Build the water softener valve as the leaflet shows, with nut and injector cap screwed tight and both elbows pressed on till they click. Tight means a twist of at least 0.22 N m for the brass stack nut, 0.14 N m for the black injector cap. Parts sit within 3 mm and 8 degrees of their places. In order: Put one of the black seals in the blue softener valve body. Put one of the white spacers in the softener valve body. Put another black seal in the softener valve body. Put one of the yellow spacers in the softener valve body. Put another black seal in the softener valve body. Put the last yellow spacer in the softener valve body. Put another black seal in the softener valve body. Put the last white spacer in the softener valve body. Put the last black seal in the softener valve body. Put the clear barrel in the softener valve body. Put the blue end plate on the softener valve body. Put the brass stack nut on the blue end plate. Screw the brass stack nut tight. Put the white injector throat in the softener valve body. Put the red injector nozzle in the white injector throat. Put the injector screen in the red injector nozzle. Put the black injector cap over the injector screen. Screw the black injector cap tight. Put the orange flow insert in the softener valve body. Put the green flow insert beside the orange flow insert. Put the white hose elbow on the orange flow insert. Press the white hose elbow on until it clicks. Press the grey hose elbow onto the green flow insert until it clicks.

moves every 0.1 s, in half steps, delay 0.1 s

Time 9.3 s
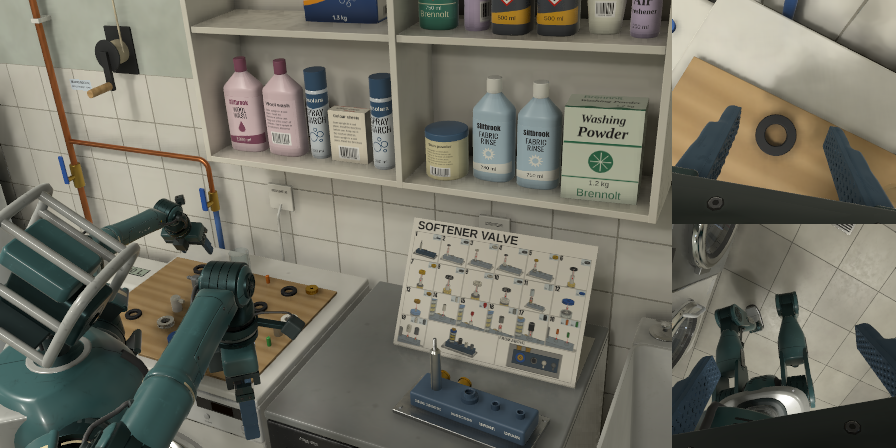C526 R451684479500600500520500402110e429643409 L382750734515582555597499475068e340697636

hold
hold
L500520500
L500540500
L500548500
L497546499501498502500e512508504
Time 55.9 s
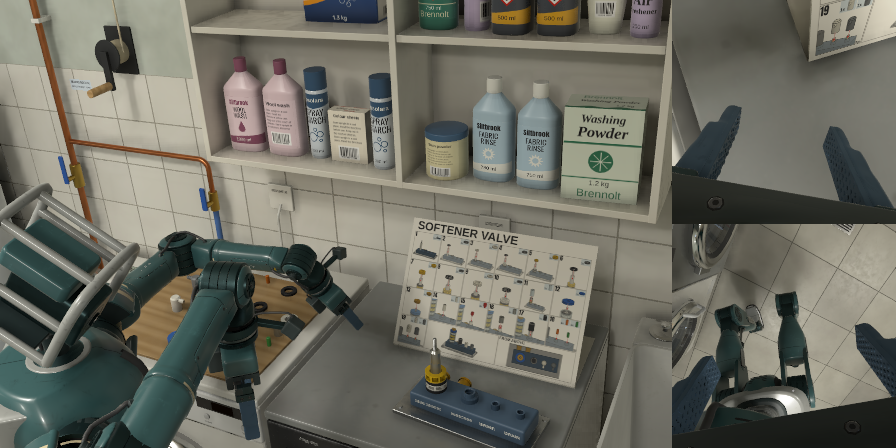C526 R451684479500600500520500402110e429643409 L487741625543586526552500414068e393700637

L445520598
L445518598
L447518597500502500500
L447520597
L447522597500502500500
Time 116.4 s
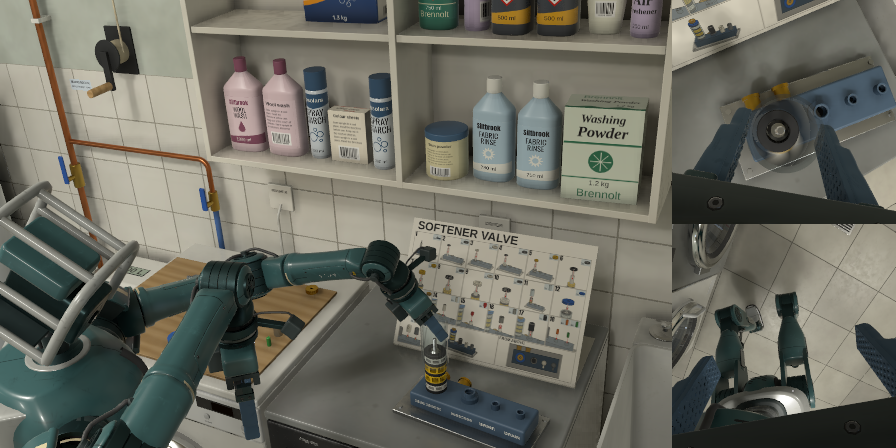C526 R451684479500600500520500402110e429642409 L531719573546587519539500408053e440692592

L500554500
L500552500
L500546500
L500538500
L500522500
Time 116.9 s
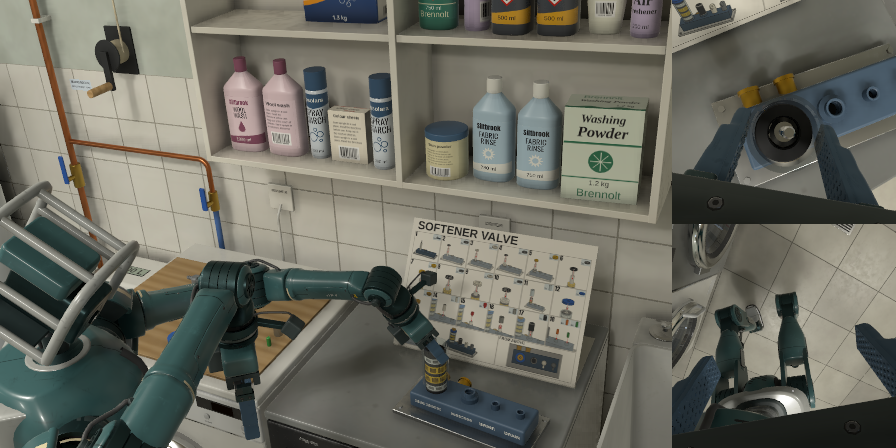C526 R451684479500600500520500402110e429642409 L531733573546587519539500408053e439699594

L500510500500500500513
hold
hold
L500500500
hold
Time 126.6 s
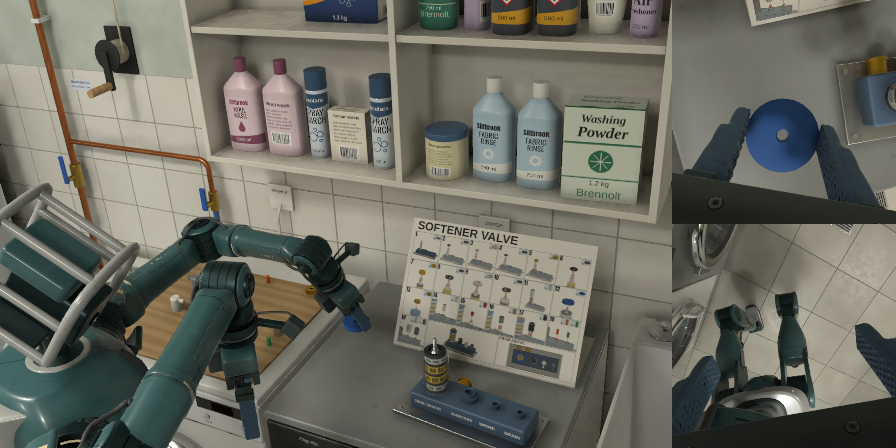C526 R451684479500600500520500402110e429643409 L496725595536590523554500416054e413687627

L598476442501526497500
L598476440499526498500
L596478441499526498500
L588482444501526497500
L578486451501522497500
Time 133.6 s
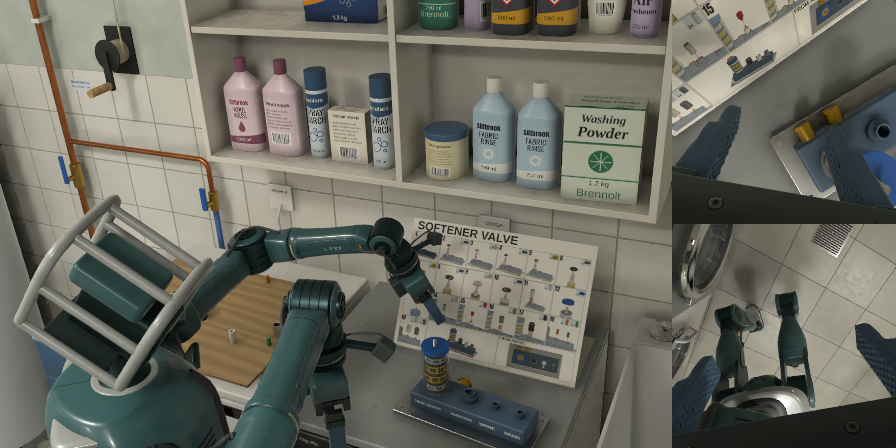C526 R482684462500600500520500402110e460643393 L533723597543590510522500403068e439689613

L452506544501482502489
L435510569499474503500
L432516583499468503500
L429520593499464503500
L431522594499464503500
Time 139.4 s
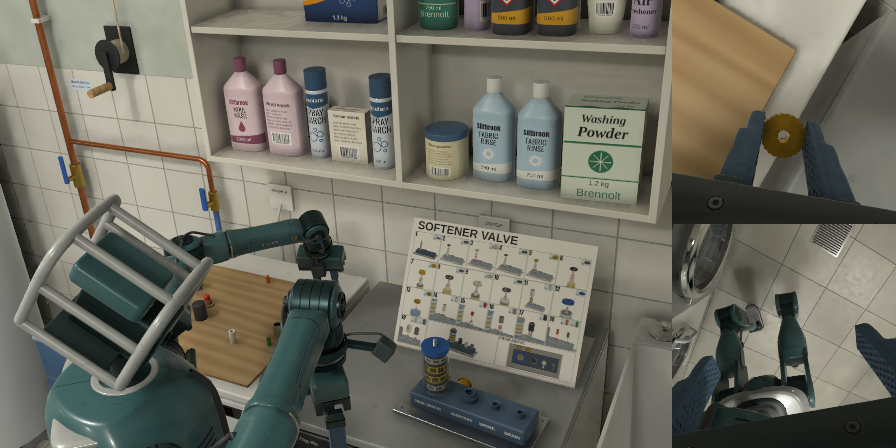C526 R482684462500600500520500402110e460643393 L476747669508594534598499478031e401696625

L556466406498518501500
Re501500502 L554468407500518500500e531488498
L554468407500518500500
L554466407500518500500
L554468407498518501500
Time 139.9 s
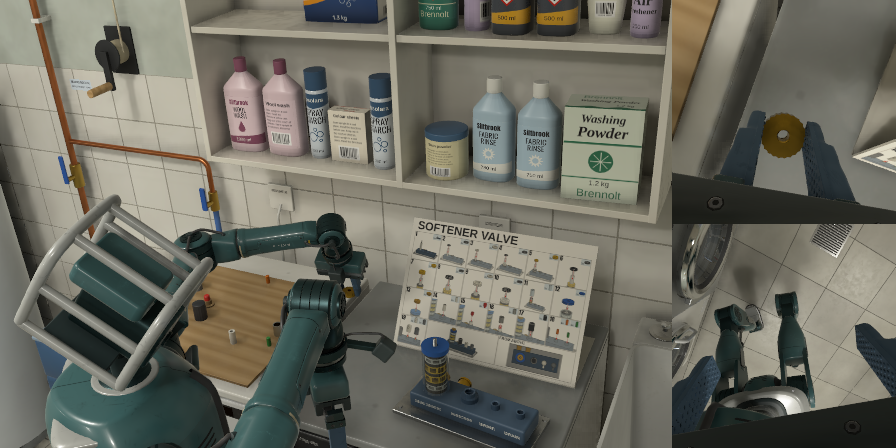C526 R482684462500600500520500402110e460643393 L490738645514593533593500463031e408694624

L554468407498518501500
L552470407500518500500
L554468407499518498500
L555470404499518498500e560480479
L554470405500516500500e564482476
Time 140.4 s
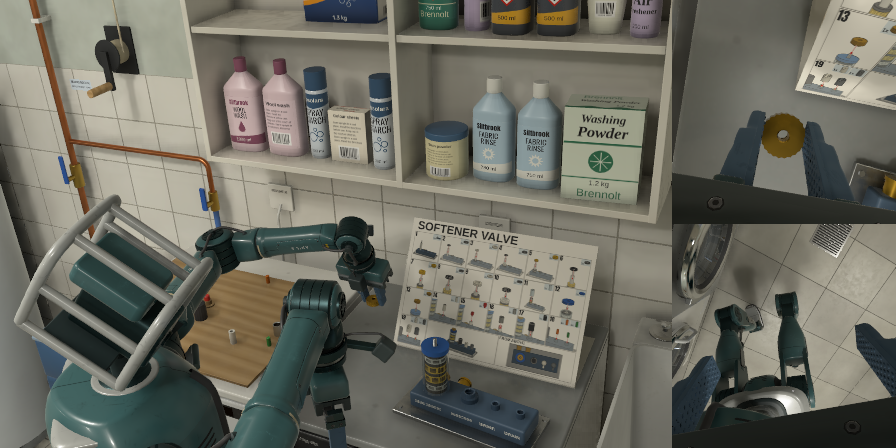C526 R482684462500600500520500402110e460643393 L504730621519594530586499448031e422692621

L554470407500518500500e568484470
L554472407498518501500e567484466
L554474407500518500500e568480459
L555470404500518500500e565480456
L554472405500518500500
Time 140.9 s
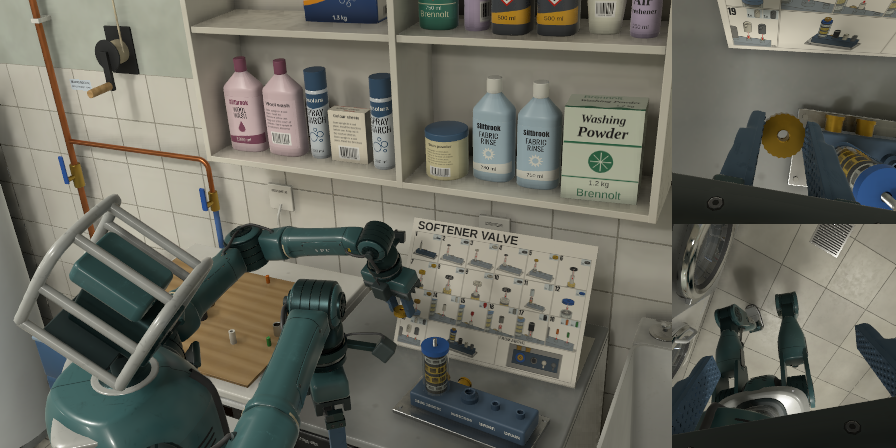C526 R482684462500600500520500402110e460643393 L518722596523594526576499436031e439687613

L550476413499516498500
L543484423499514498500
L531498444500512500500
L521508463500508500500
L510510481
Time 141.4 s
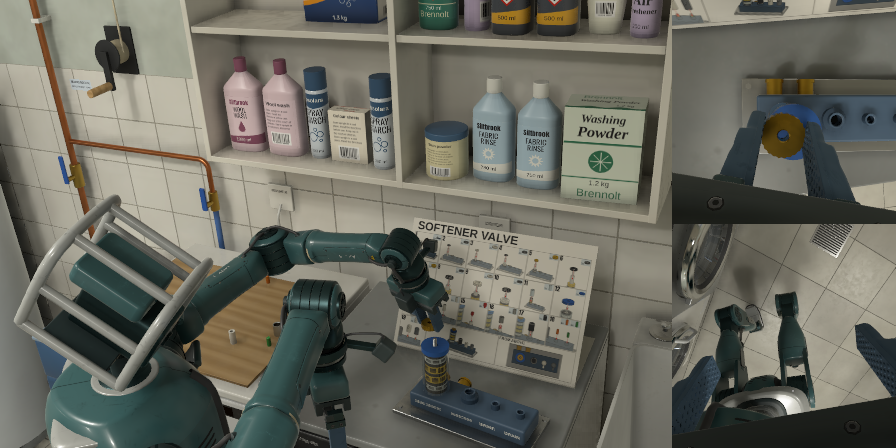C526 R482684462500600500520500402110e460643393 L530718575526594523567500426031e453684601

hold
hold
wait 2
L500500500
L500502500
L500506500500502500500
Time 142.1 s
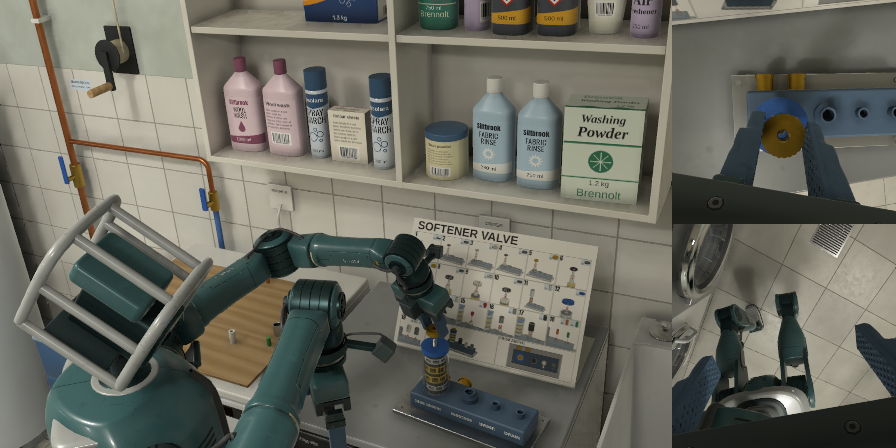C526 R482684462500600500520500402110e460643393 L531719573527594523566499425031e455684600

L500508500
L498510501
L500508500
L500508500
L500510500
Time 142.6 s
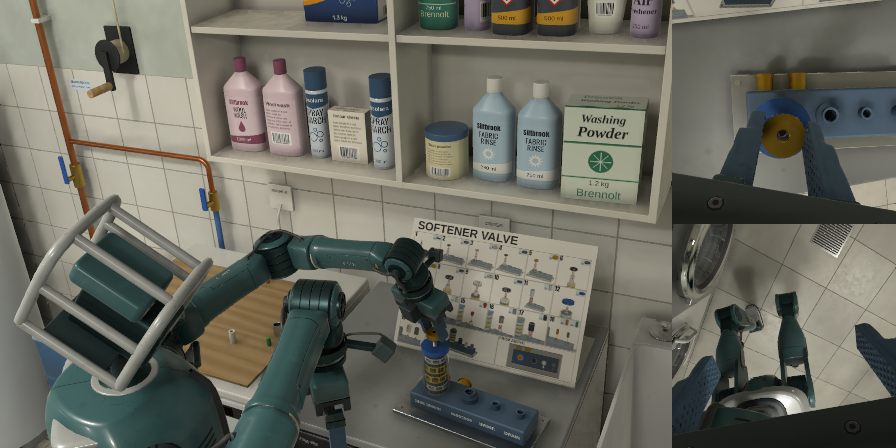C526 R482684462500600500520500402110e460643393 L531721573527594522565499424031e454685600

L500510500
L500510500
L500510500
L500510500
L500508500
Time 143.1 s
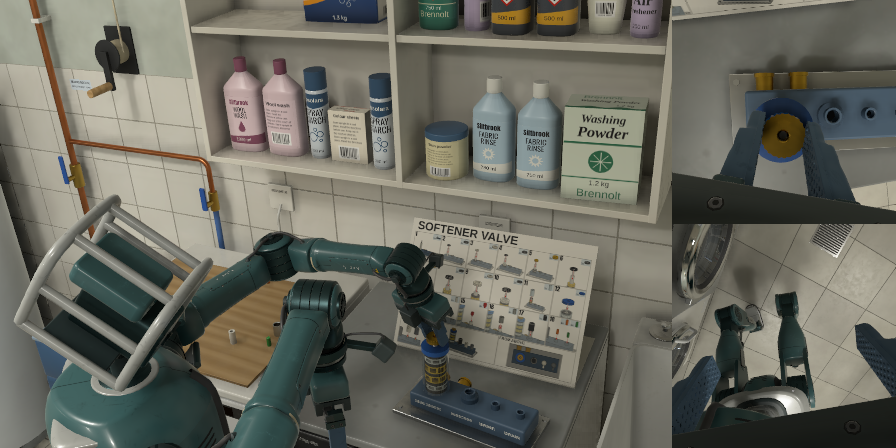C526 R482684462500600500520500402110e460643393 L531724573527594522565499424031e454686601

hold
L500500500
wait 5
L500500500500500500517
L498500501
hold
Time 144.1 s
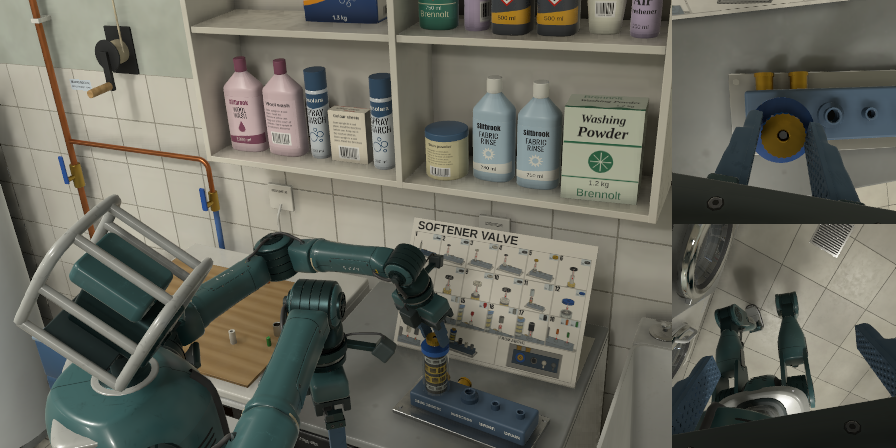C526 R482684462500600500520500402110e460643393 L531724573527594522565499424040e454687601

hold
L500500500500500500494
L500496500494500506500
L499490498486500515500
L499490496481500524500
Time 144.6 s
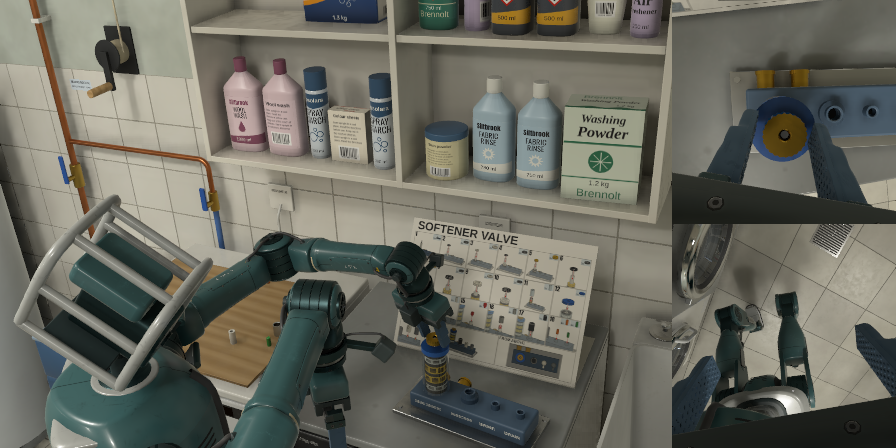C526 R482684462500600500520500402110e460643393 L531724573524595519565499424042e454686601

L497496497478500527500
L497508497478500527500
L495518498479500524500
L497516497486500515500
L500508500494500506500
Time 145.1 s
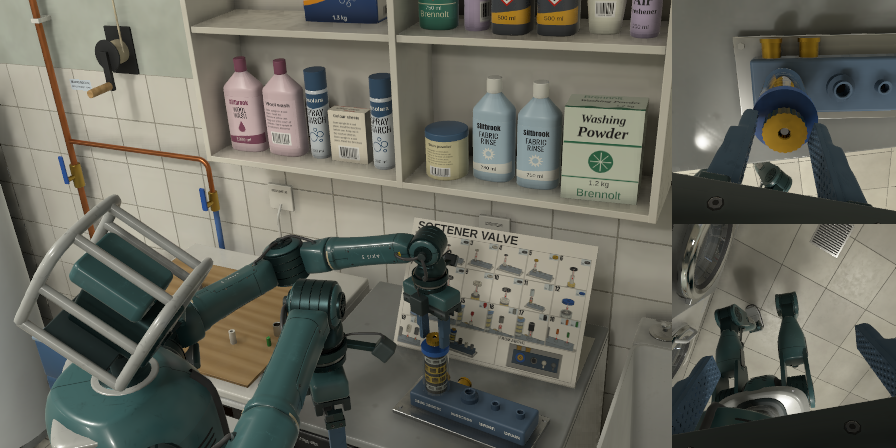C526 R482684462500600500520500402110e460643393 L530725572502600501565499424042e459687595

L500502500
hold
L500500500500498500500
L501500502500470500500
L500500500500432500500
L500500500500408500500
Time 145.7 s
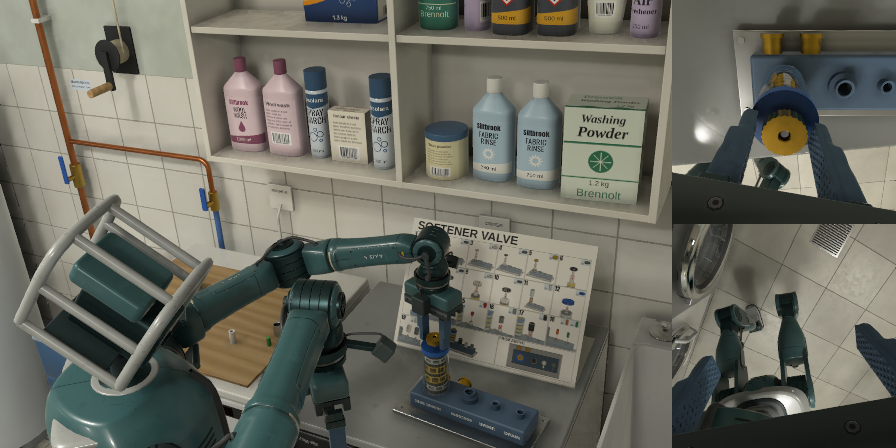C526 R482684462500600500520500402110e460643393 L530725572501600499570499429042e460687594

L500500500500400500500
L500500500501400502500
L498500501501400502500
L500500500500400500500
L500500500500398500500
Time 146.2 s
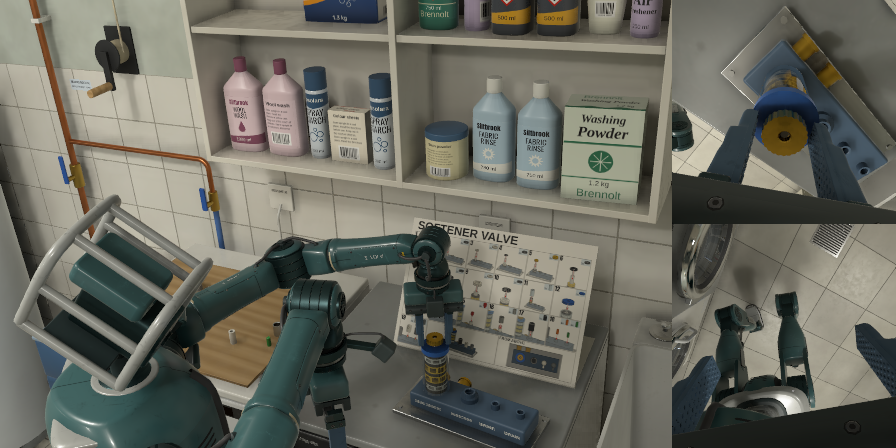C526 R482684462500600500520500402110e460643393 L530725572500600500600500507042e460688594

L500500500500398500500
L500500500500400500500
L500500500500428500500
hold
L500500500500492500500
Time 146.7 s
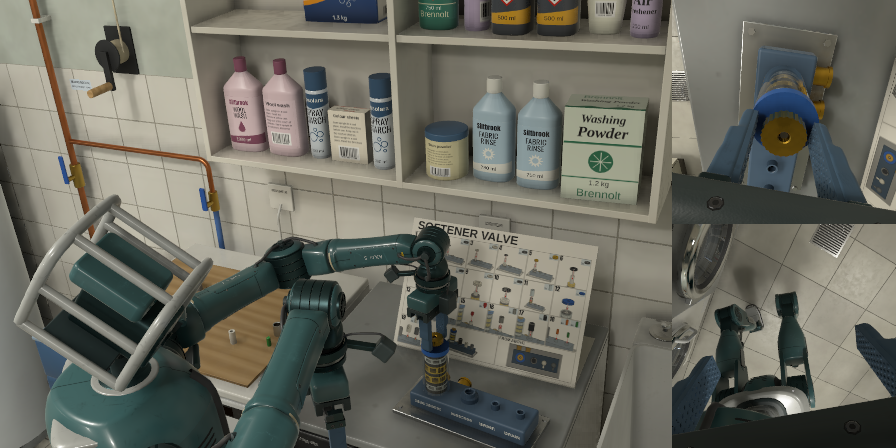C526 R482684462500600500520500402110e460643393 L530725572501600500561500579042e460688594

L500500500500500500484
hold
hold
hold
hold
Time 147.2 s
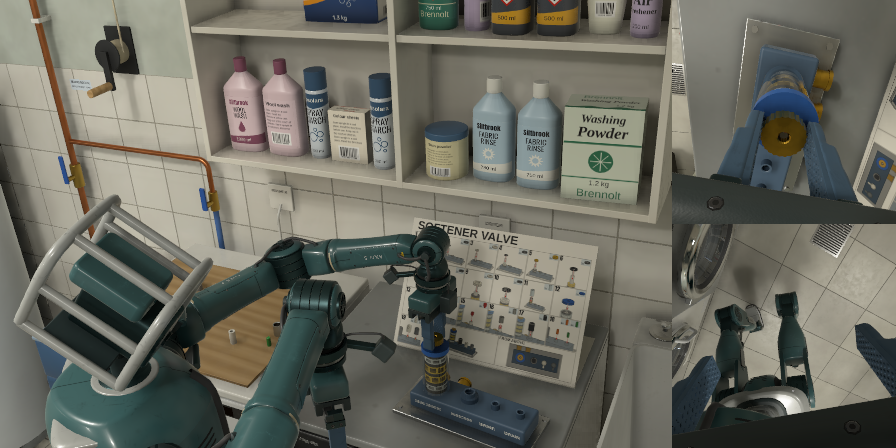C526 R482684462500600500520500402110e460643393 L530725572501600500559500581033e460688594

L500500500500532500500
L500500500500578500490
L500500500500606500500
L500500500500614500500
L498500501500614500500
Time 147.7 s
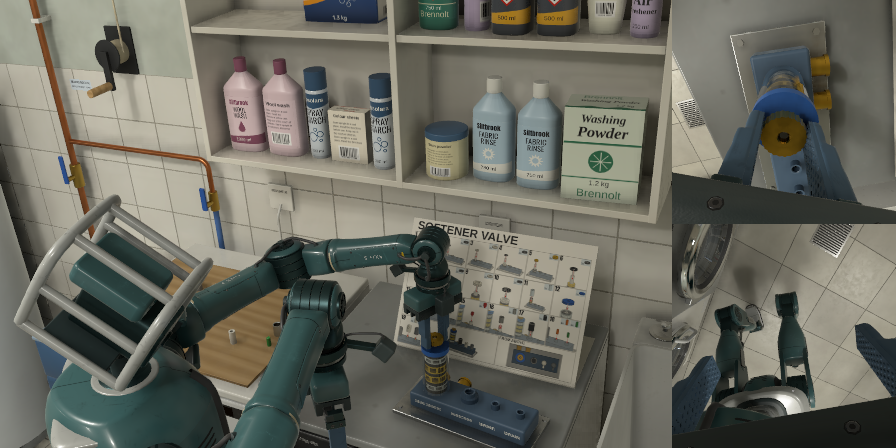C526 R482684462500600500520500402110e460643393 L530726572501600500588499547033e460688594

L497500499500614500500
L497500499500616500500
L497500499500616500500
L497500499500614500500
L497500499500614500500
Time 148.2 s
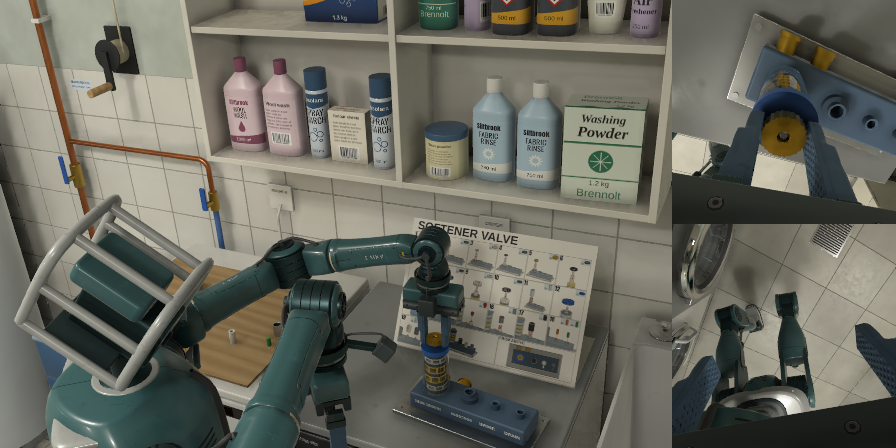C526 R482684462500600500520500402110e460643393 L530726572501600500586499449033e460688594

L497500499500616500500
L497500499500616500500
L496500501500616500500
L496500501500616500500
L496500501500616500500
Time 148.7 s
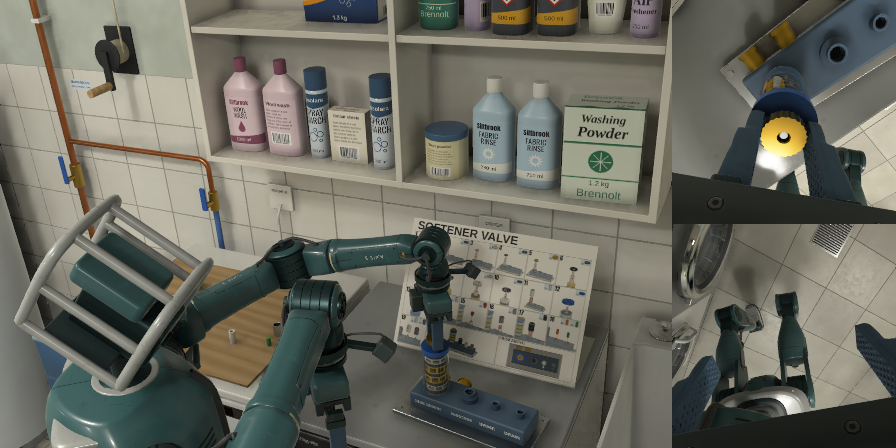C526 R482684462500600500520500402110e460643393 L531726572501600500501500400033e460688594

L496500501500614500500
L496500501500614500500
L496500501501616502500
L496500501501616502500
L497500503500614500500
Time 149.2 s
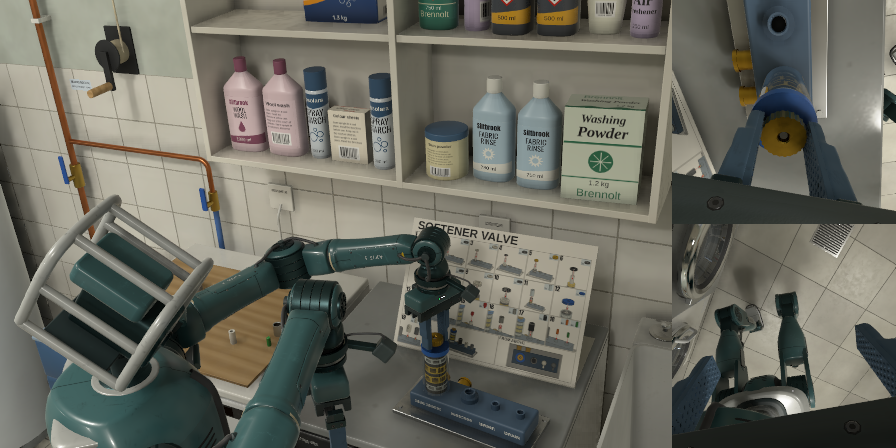C526 R482684462500600500520500402110e460643393 L530726572501600499415500448033e460688594

L497500503500614500500
L499500503502616499500
L499500503502616499500
L499500503500616500500
L499500503500614500500
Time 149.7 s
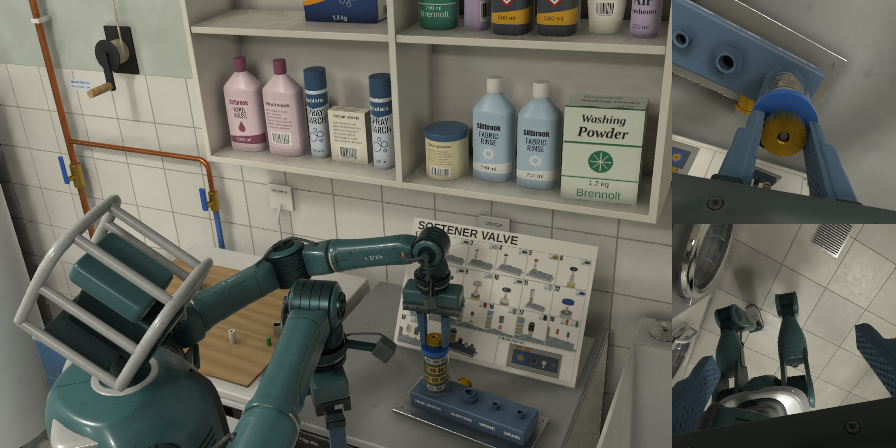C526 R482684462500600500520500402110e460643393 L530726572501600500411501546033e460688594

L499500503500614500500
L499500503500616500500
L499500503500614500500
L501500502500582500500
L500500500500538500500
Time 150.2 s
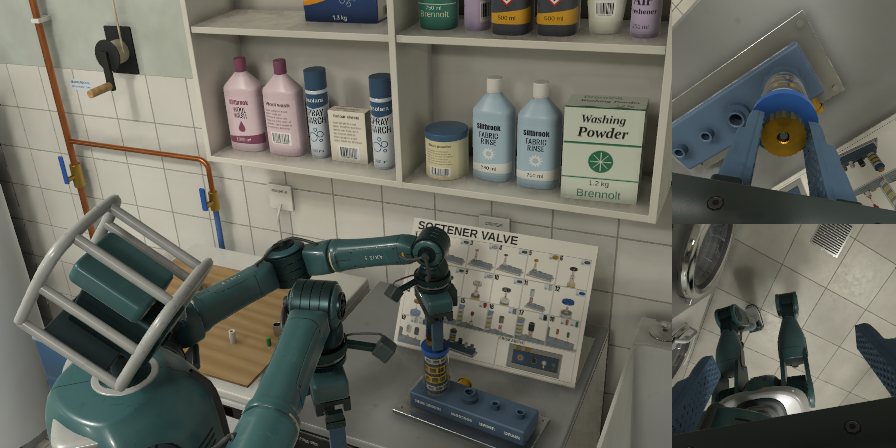C526 R482684462500600500520500402110e460643393 L530726572500600500494500600033e460688594

hold
hold
L500500500500500500510
hold
hold
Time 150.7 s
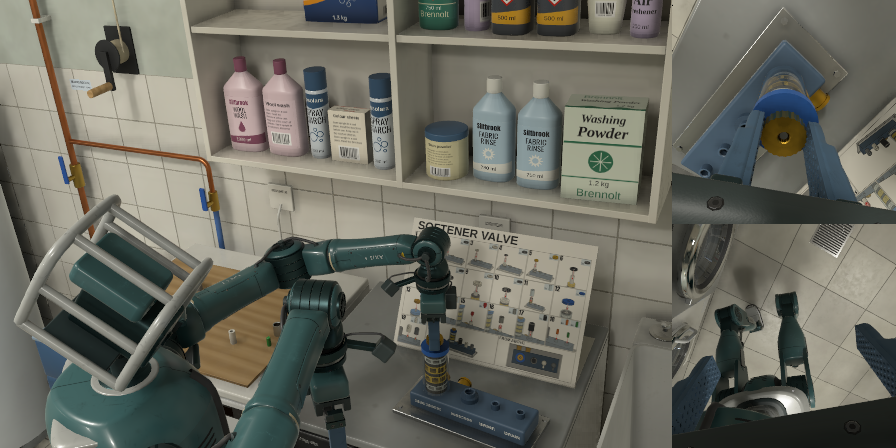C526 R482684462500600500520500402110e460643393 L530726572500600500511500599033e460688594

hold
L500500500500486500500
L500500500500446500500
L500500500500406500500
L500500500500388500500
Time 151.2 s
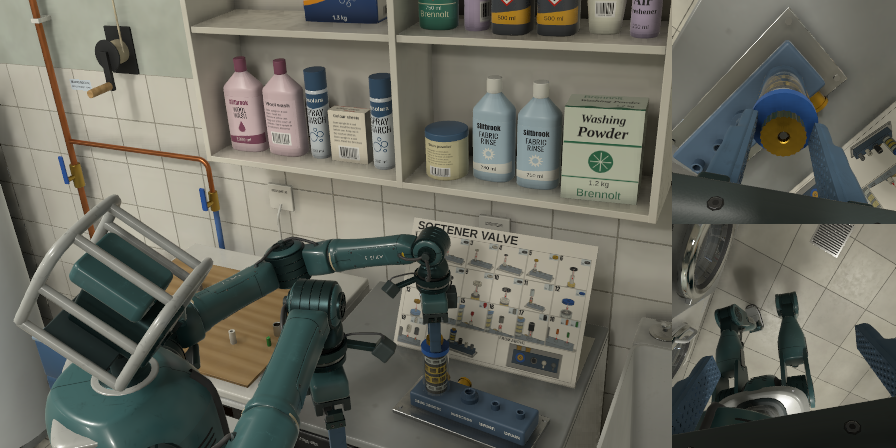C526 R482684462500600500520500402110e460643393 L530726572500600500495500600043e460688594

L500500500500386500500
L500500500500386500500
L500500500500386500500
L500500500500386500500
L500500500500384500500e500494500
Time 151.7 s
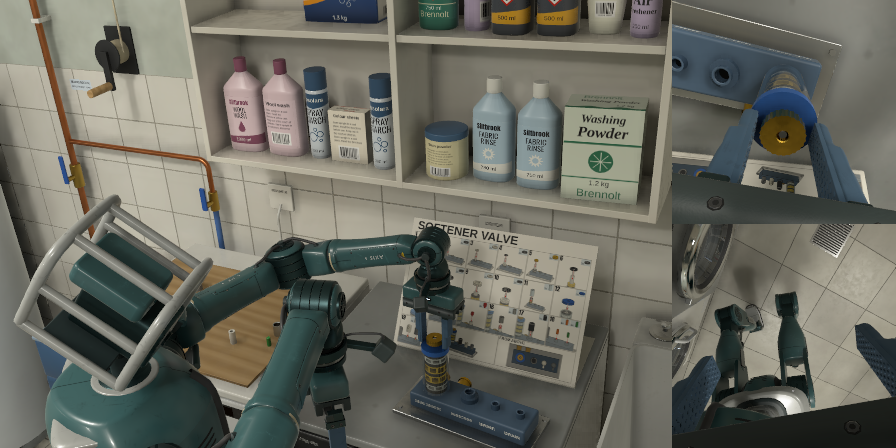C526 R482684462500600500520500402110e460643393 L530726572500600500413501548043e460688594

L500500500500384500500
L500498500500386500500
L500500500500384500500
L500500500500384500500
L500500500500386500500
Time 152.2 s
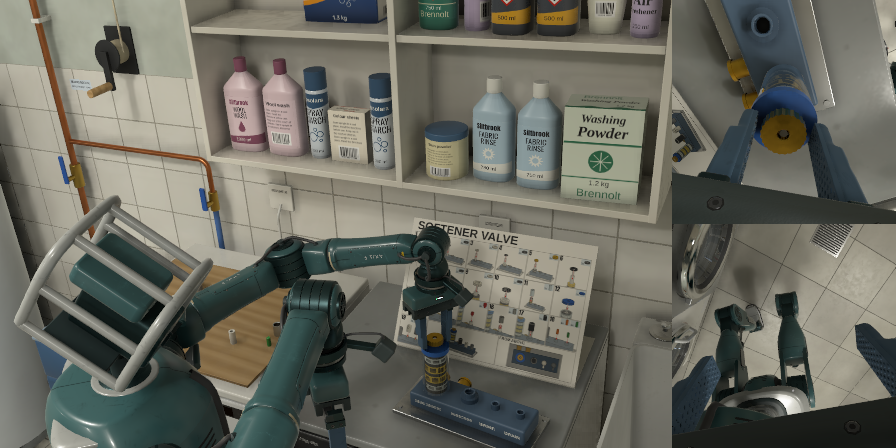C526 R482684462500600500520500402110e460643393 L530726572500600500413500450043e460687594

L500500500500386500500
L500502500500386500500
L500502500500384500500
L500500500500386500500
L500498500500386500500
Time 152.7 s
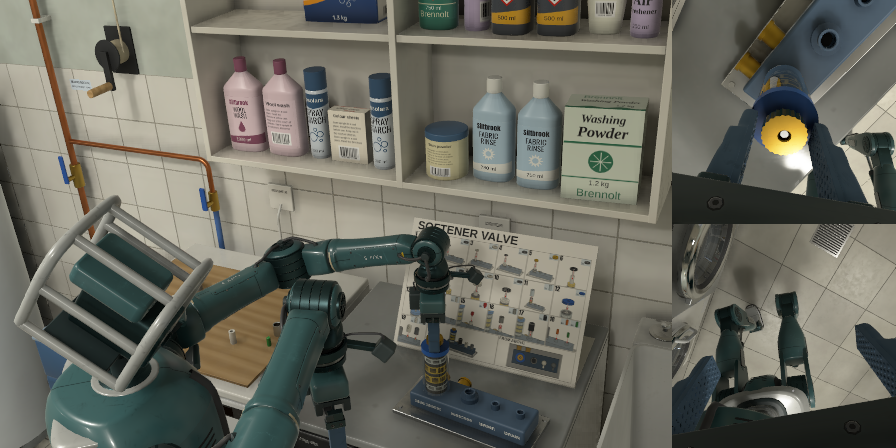C526 R482684462500600500520500402110e460643393 L530726572501600499498499400043e460688594

L500500500501384502500
L500500500501384502500
L500500500500386500500
L498500501500386500500
L498500501500384500500
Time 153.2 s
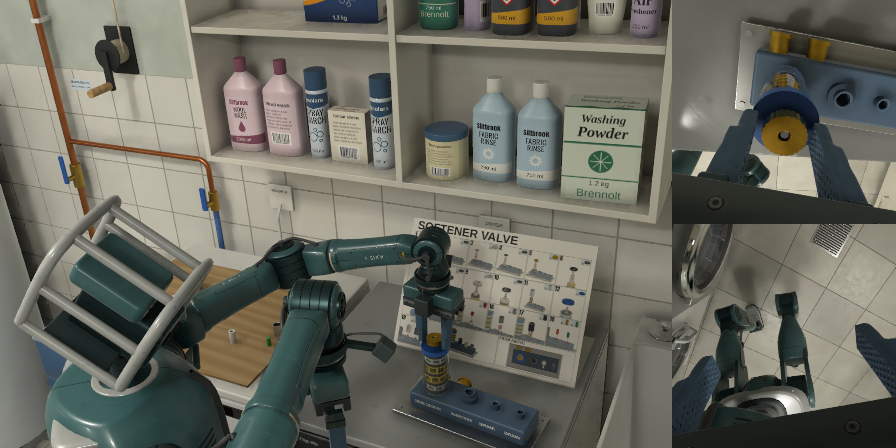C526 R482684462500600500520500402110e460643393 L530726572501600500585499447043e460688594

L500500500500384500500
L502500499500384500500
L500500500500386500500
L500500500500386500500
L500500500500398500500
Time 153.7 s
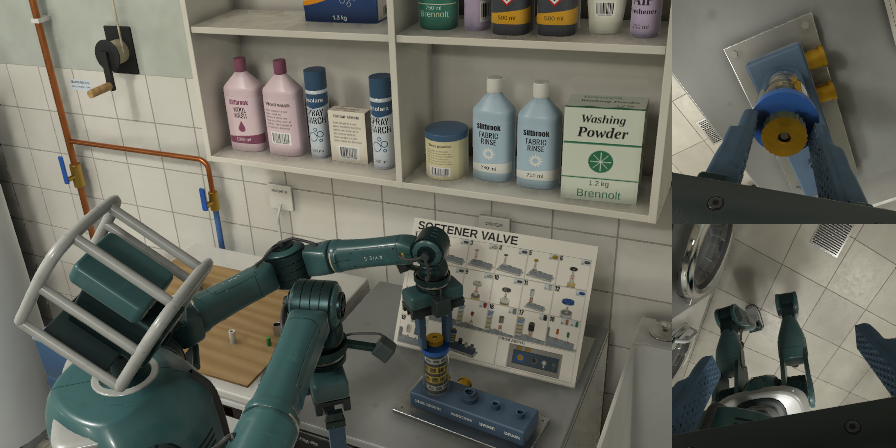C526 R482684462500600500520500402110e460643393 L530726572501600500589499545043e460688594

L500500500500438500500
hold
hold
L500500500500500500483
hold
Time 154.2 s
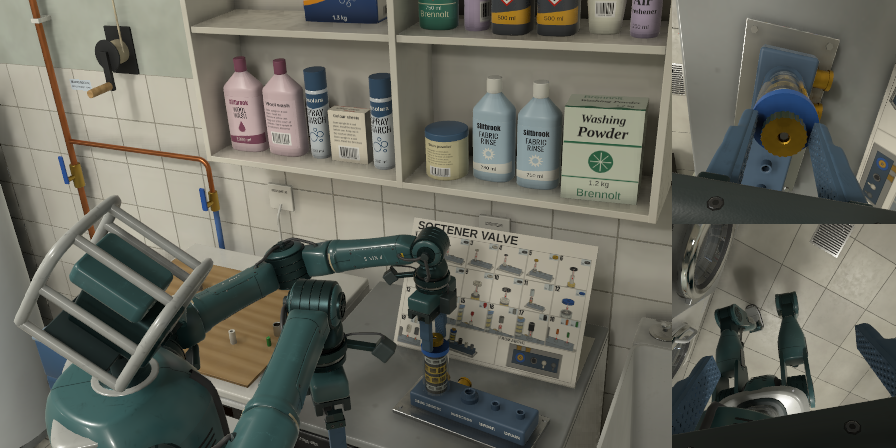C526 R482684462500600500520500402110e460643393 L530726572501600500559499581043e460688595

hold
hold
L500500500500514500500
L500500500500556500500
L500500500500594500490
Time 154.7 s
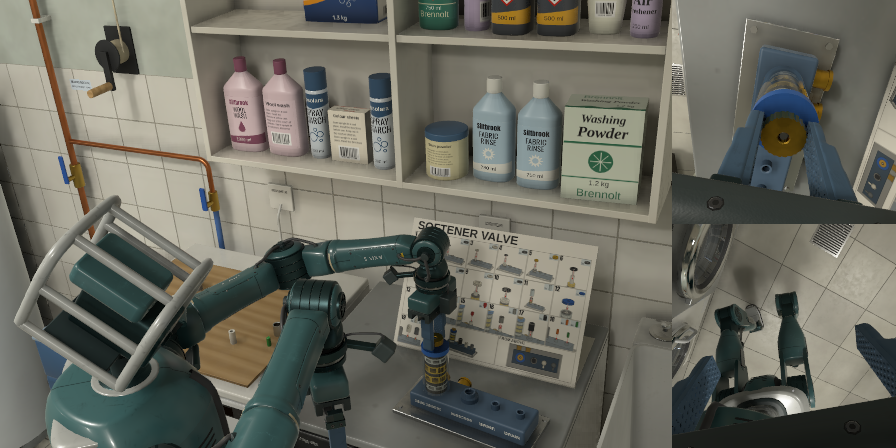C526 R482684462500600500520500402110e460643393 L530726572501600500561499579033e460688595

L500500500500612500500
L499500498500614500500
L499500498500616500500
L497500499501616502500
L497500499500616500500
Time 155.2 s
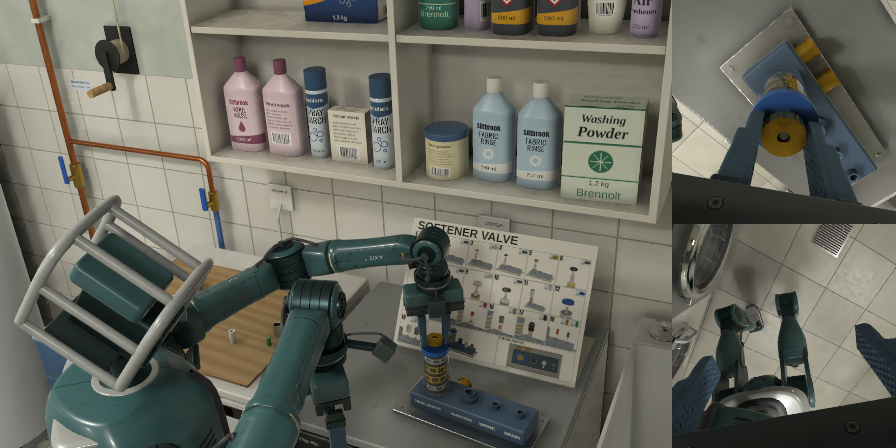C526 R482684462500600500520500402110e460643393 L530726572501600500600499498033e460688594

L497500499500616500500
L497500499501616502500
L497500499500616500500
L496500499500616500500
L496500499501614502500
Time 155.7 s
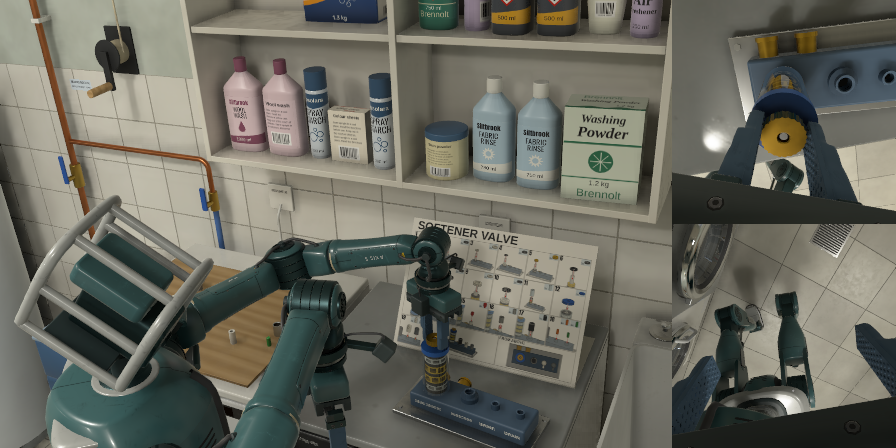C526 R482684462500600500520500402110e460643393 L531726572501600499549499413033e460688594

L496500499501614502500
L496500501500616500500
L496500501500616500500
L496500501500616500500
L496500501502616499500
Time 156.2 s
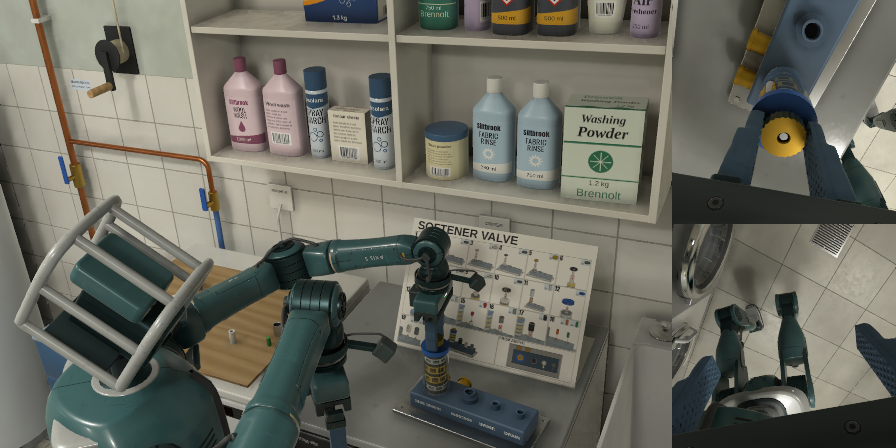C526 R482684462500600500520500402110e460643393 L531726572501600499451500413033e460688594

L496500501502614499500
L497500503500614500500
L497500503500614500500
L497500503502614499500
L497500503502616499500
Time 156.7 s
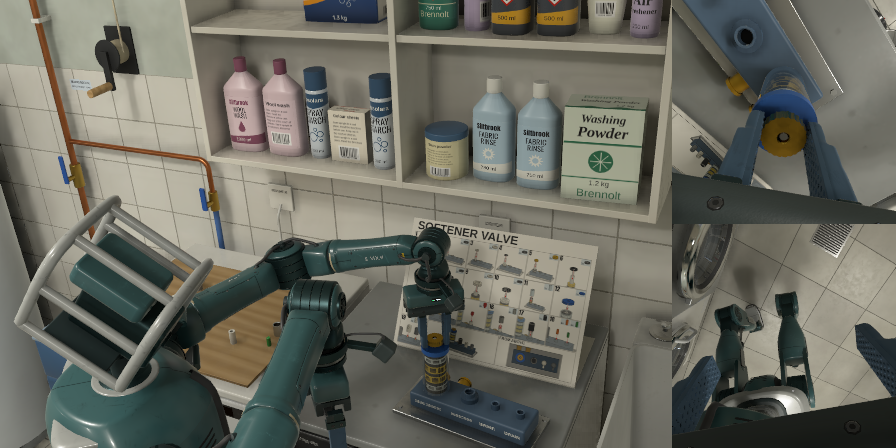C526 R482684462500600500520500402110e460643393 L530726572501600499400501497033e460688594

L499500503500614500500
L499500503500614500500
L499500503500614500500
L499500503500616500500
L501500502500616500500
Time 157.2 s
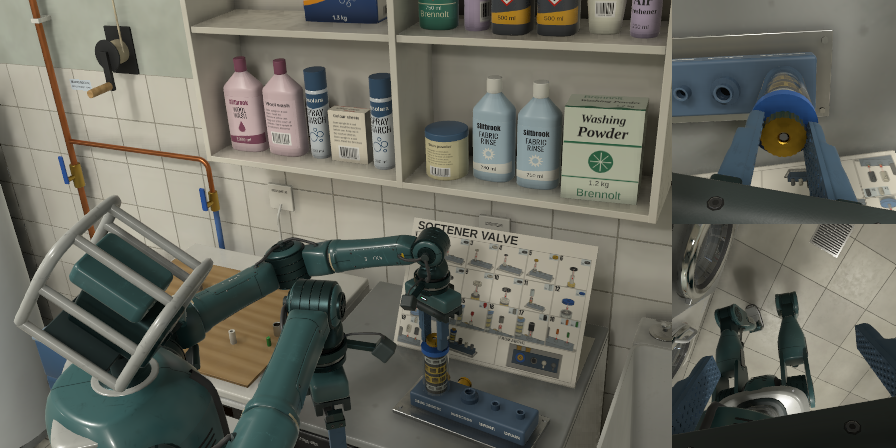C526 R482684462500600500520500402110e460643393 L530726572501600500445501584033e460688594

L501500502500602500500
L501500502500560500500
L500500500500522500500
hold
hold
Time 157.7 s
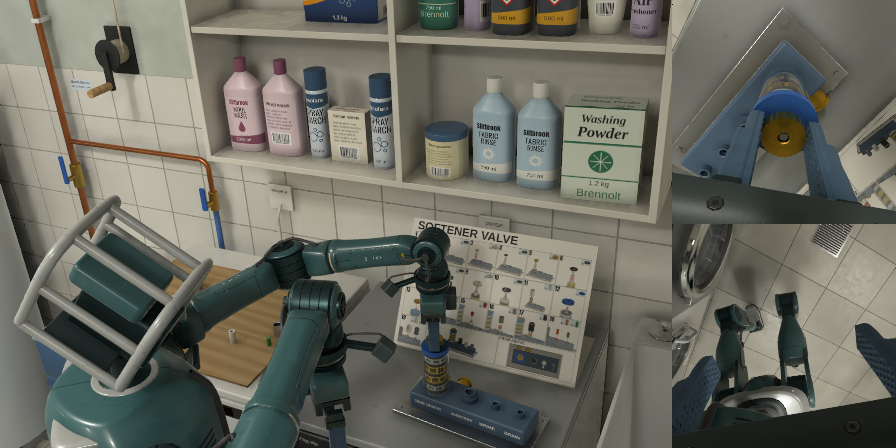C526 R482684462500600500520500402110e460643393 L530726572501600500511500599033e460688594

L500500500500500500510
hold
hold
hold
L500500500500486500500
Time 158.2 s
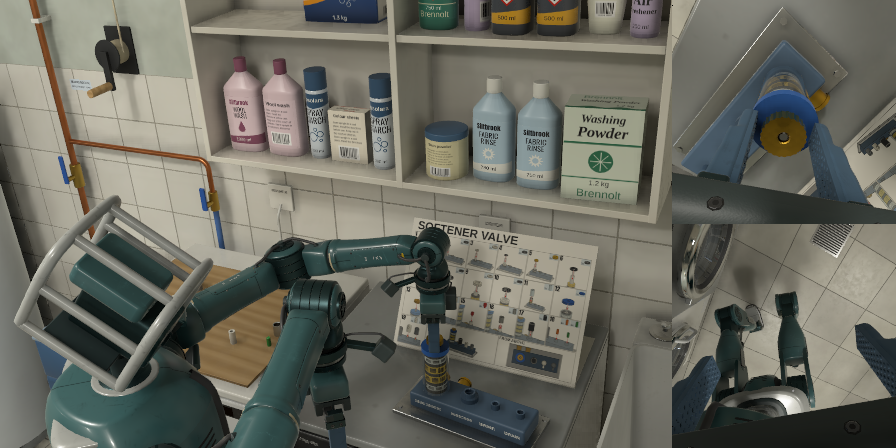C526 R482684462500600500520500402110e460643393 L530726572501600500511500599043e460688594

L500500500500444500500
L500500500500406500500
L500500500500388500500e500494500
L500500500500386500500
L500500500500384500500
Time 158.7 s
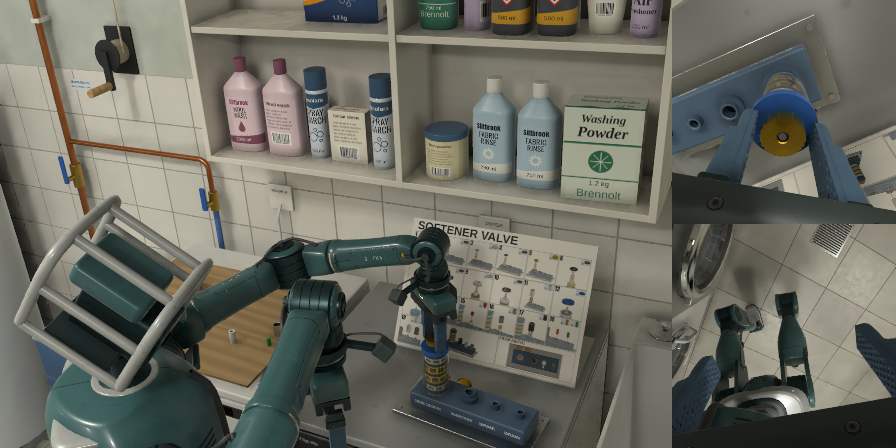C526 R482684462500600500520500402110e460643393 L530726572500600500457500590043e460688594

L500500500500384500500
L500500500500384500500
L500500500500386500500
L500500500500386500500
L500500500500384500500
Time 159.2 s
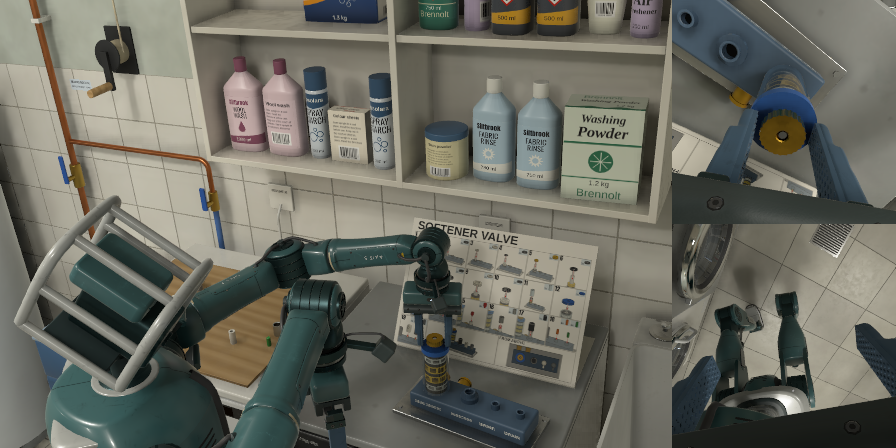C526 R482684462500600500520500402110e460643393 L530726572500600500400500510043e460688594

L500500500500384500500
L500500500500386500500
L500500500500384500500
L500500500500384500500
L500502500500386500500
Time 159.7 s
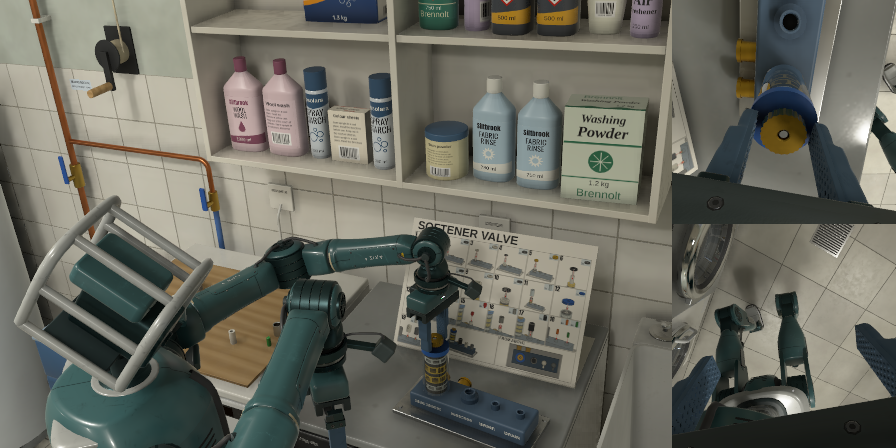C526 R482684462500600500520500402110e460643393 L530726572500600499441500419043e460688594

L500500500500386500500
L500500500500386500500
L500500500500384500500
L500500500500384500500
L500500500501386502500
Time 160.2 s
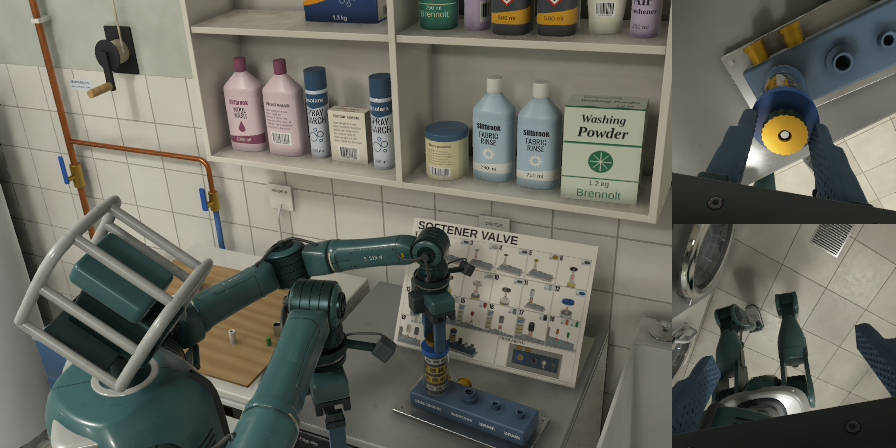C526 R482684462500600500520500402110e460643393 L530726572501600499538499408043e460688595

L500500500501386502500
L500500500500384500500
L500500500500384500500
L500500500500384500500
L500500500500386500500
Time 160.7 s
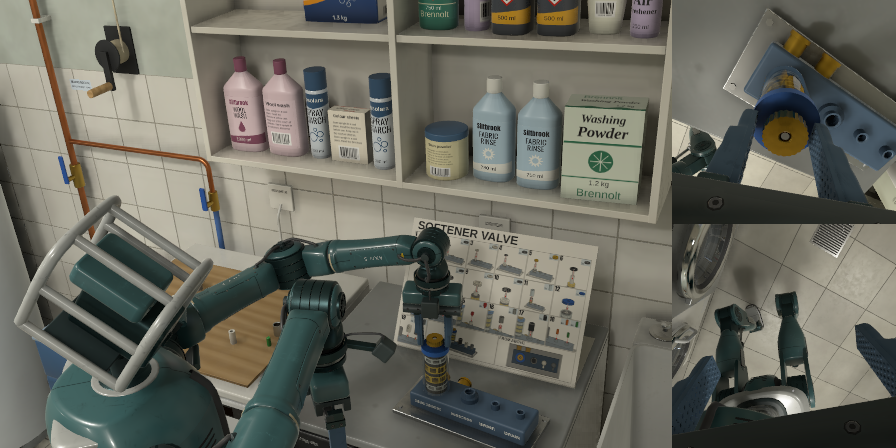C526 R482684462500600500520500402110e460643393 L530726572501600500599499485043e460689594

L500500500500384500500
L500500500500384500500e500494500
L500500500500398500500
L500498500500440500500
hold
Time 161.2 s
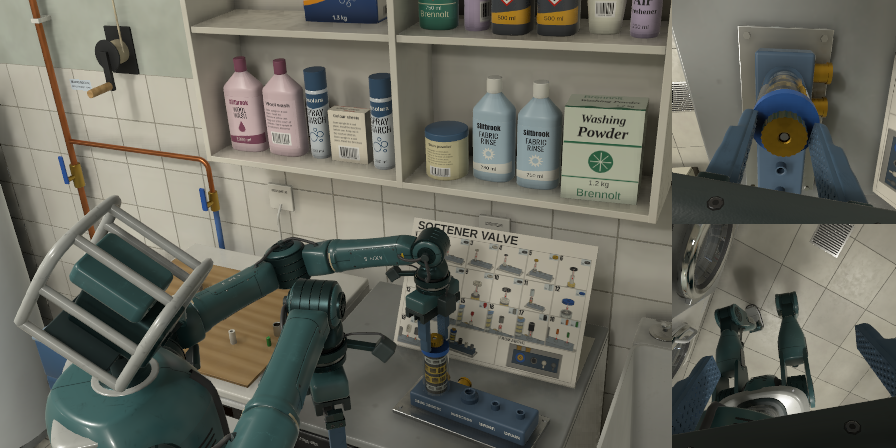C526 R482684462500600500520500402110e460643393 L530726572501600500566500575043e460688595

hold
L500500500500500500483
hold
hold
hold
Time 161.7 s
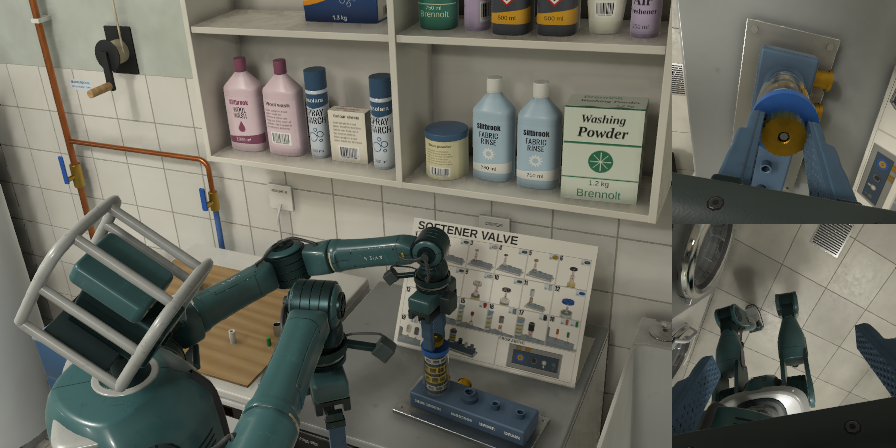C526 R482684462500600500520500402110e460643393 L530726572501600500559500581031e460688595

L500500500500514500500
L500502500500556500493
L500502500500594500500
L500502500500612500500
L500502500500614500500
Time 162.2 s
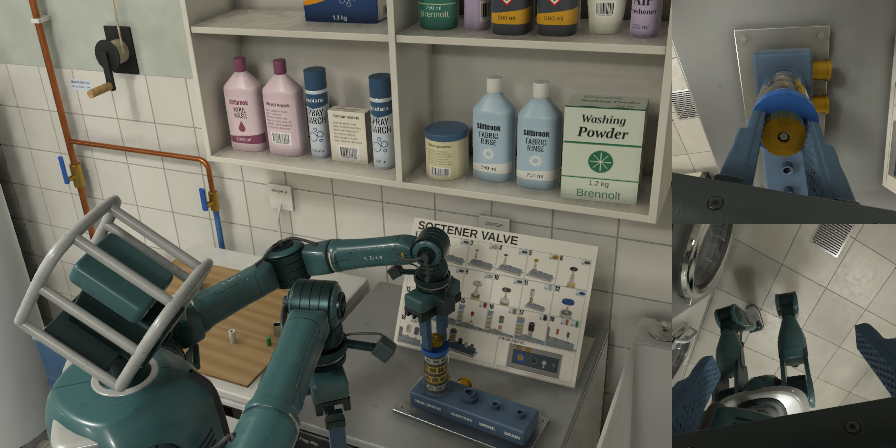C526 R482684462500600500520500402110e460643393 L530726572501600500583499556031e460688594

L497502499500616500500
L497502499500616500500
L497502499500616500500
L497502499500616500500
L497502499500614500500
